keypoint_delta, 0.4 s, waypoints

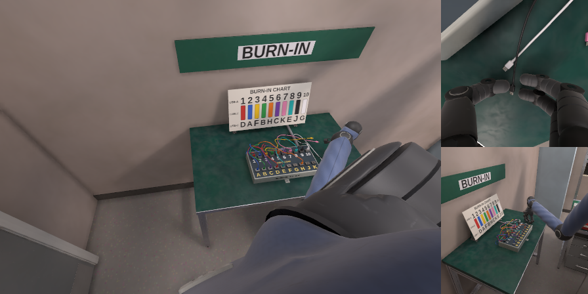R 628 945 681, 1 100 3, 46 -3 89, 16, tips 0 -20 159, 15 19 160, -15 18 160. Base. Head -35 50. Camera 954, 0 77 64, 100 0 0

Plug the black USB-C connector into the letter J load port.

R490501476522500542516490530t500502500i500497499m500498500 B500500500 E501500
